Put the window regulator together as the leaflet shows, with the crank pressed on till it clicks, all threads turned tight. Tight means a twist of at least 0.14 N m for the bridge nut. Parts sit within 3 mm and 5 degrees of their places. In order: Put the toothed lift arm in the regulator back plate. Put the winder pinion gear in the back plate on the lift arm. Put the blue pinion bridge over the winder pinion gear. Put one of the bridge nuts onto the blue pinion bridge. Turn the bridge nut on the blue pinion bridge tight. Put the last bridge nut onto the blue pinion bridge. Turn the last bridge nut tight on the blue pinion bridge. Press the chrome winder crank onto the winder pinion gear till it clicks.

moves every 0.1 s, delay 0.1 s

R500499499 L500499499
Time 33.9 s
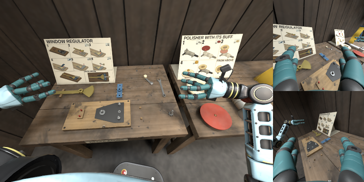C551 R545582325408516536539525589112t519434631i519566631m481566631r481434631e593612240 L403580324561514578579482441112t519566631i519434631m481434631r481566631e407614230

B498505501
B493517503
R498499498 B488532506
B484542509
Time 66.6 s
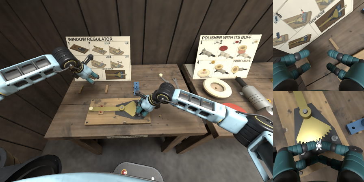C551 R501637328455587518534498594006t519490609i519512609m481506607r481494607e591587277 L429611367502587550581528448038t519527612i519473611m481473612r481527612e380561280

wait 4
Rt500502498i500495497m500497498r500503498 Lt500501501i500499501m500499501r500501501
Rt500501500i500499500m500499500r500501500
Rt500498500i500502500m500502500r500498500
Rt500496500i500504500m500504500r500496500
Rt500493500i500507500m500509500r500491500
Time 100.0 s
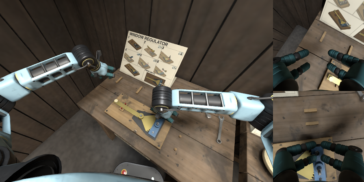C551 R532628315524595520583490445007t519488609i519512609m481512609r481488609e593568284 L452610369512587548599492490040t519528612i519472612m481472612r481528612e389567291

R494500500486462503500
R494501500486461504500t500500501
R494503501487461505500
R494504501489461506500
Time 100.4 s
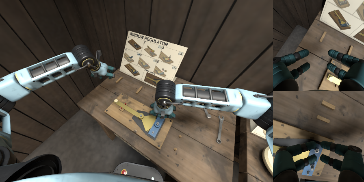C551 R530629315513599511599488491007t519488609i519512609m481511609r481488609e594567283 L452610369512587548599492490040t519528612i519472613m481472612r481528612e389567291

R495506501491463506500
R495508500492465507500
R497510499494472506500
R498511499496480505500
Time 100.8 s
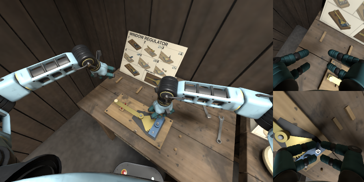C551 R528631316504600504595495531007t519488609i519512609m481511609r481488609e595567283 L452610369512587548599492490040t519528612i519472612m481472612r481528612e389567291

R499512499498489502500
R501512499499499501500
R504508500500523500500
R508505502500547500500r500500501
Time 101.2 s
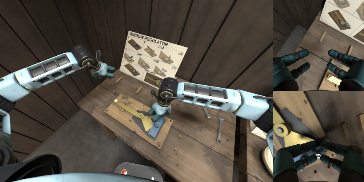C551 R527635316500600500588500547007t519488609i519512609m481511609r481489608e595569282 L452610369512587548599492490040t519528612i519472612m481472612r481528612e389567291

R511504501500564500500
R513503499500570500500
R512502496501572500500m500500501r500500502
R512502494501572500500r500500502
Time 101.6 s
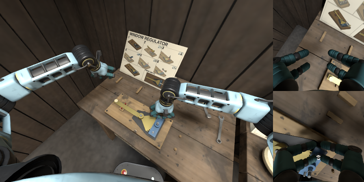C551 R530635316500600499599500484007t519488609i519512609m481512608r481488608e597571280 L452610369512587548599492490040t519528612i519472612m481472612r481528612e389567291

R510502492500572500500
R508502490500572500500r500501502
R506502489499572499500e505507493
R504500489500568499500
